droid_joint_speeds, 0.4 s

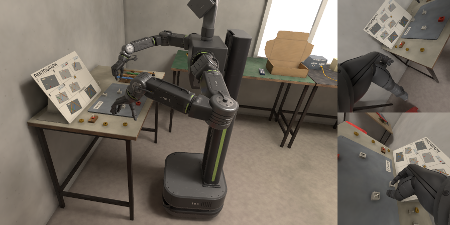R joints 82 54 -93 92 105 -42 -27, 564 -179 116, 2 9 -100, 56 83 9, 8, tips 12 25 104, 13 54 105, 5 37 62, -8 34 55, -18 33 50. L joints 128 104 -121 124 91 -63 -8, 398 372 193, 0 0 -100, -87 50 0, 81, tips 13 10 103, 18 -89 104, 3 -90 105, -11 -90 102, -24 -88 86. Torso joints 665. Base. Camera 216 1159 699, 0 -85 -52, -100 -4 6

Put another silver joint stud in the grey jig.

[-0.01, 0.01, 0.01, -0.02, 0.03, 0.00, -0.04, 0.90, 0.000, 0.000, 0.000, 0.000, 0.000, 0.000, 0.000, 0.000, 0.000, 0.000, 0.000, 0.000, 0.000, 0.000, 0.000, 0.00, -0.02, 0.00, 0.01, -0.01, 0.00, 0.04, 0.00, 0.000, 0.000, 0.000, 0.000, 0.000, 0.000, 0.000, 0.000, 0.000, 0.000, 0.000, 0.000, 0.000, 0.000, 0.000, 0.000, 0.011, -0.052, 0.133]
